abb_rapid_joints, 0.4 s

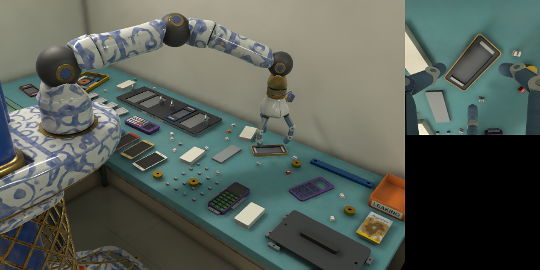R joints 16 77 -56 55 58 72 64, 544 -381 861, -1 0 -100, -58 -81 0, 87, tips 0 -52 147, 44 26 146, -44 26 146. Torso joints 581. Base. Camera -455 -889 1516, 67 53 -51, 63 -77 2
MoveAbsJ [15.9,76.9,-56.0,55.3,58.0,71.8,63.7], vmax, fine, tool0;
g_MoveTo 86.6;
Set_thumb [0.0,-51.6,146.9];
Set_index [44.2,25.6,146.4];
Set_middle [-44.1,25.9,146.3];
Set_torso [581.0];
Set_base [0.0,0.0,0.0];

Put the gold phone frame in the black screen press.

MoveAbsJ [17.2,80.3,-55.4,53.1,59.5,69.9,72.8], vmax, fine, tool0;
g_MoveTo 86.8;
Set_thumb [0.0,-51.8,146.9];
Set_index [44.2,25.2,146.4];
Set_middle [-43.9,25.6,146.3];
Set_base [0.1,-0.1,0.0];
